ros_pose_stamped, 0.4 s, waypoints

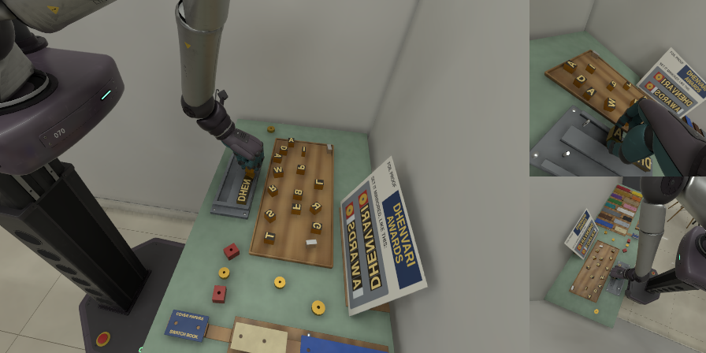R 389 240 56, 1 0 -100, 100 6 1, 10, tips 15 30 125, 15 65 126, 6 45 64, -10 41 58, -22 41 53. Base. Camera 546 -294 610, -14 67 -73, 98 22 1
pose: {position: {x: 0.3888, y: 0.2395, z: 0.0556}, orientation: {x: 0.687, y: 0.727, z: 0.003, w: 0.003}}
gripper: {position: 0.0102}
thumb: {thumb_x: 0.0155, thumb_y: 0.0298, thumb_z: 0.1246}
index: {index_x: 0.0148, index_y: 0.0652, index_z: 0.1260}
middle: {middle_x: 0.0063, middle_y: 0.0448, middle_z: 0.0641}
ring: {ring_x: -0.0097, ring_y: 0.0414, ring_z: 0.0578}
little: {little_x: -0.0216, little_y: 0.0407, little_z: 0.0526}
base: {forward: 0.0000, left: 0.0000, turn_left: 0.000}

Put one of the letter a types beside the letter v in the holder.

pose: {position: {x: 0.3873, y: 0.2371, z: 0.0356}, orientation: {x: 0.685, y: 0.728, z: 0.002, w: 0.003}}
gripper: {position: 0.0000}
thumb: {thumb_x: 0.0159, thumb_y: 0.0384, thumb_z: 0.1228}
index: {index_x: 0.0159, index_y: 0.0556, index_z: 0.1237}
ring: {ring_x: -0.0099, ring_y: 0.0408, ring_z: 0.0584}
little: {little_x: -0.0212, little_y: 0.0407, little_z: 0.0525}
base: {forward: -0.0007, left: -0.0006, turn_left: 0.000}
